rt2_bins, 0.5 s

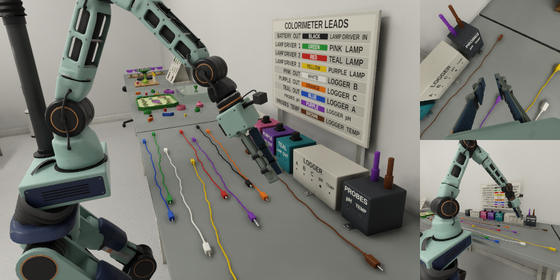R 490 -319 924, 39 -34 -85, -66 -76 1, 30. Base. Camera 161 -967 1266, 25 91 -33, 95 -29 -7

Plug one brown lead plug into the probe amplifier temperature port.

0 146 89 117 128 128 86 199 128 128 128
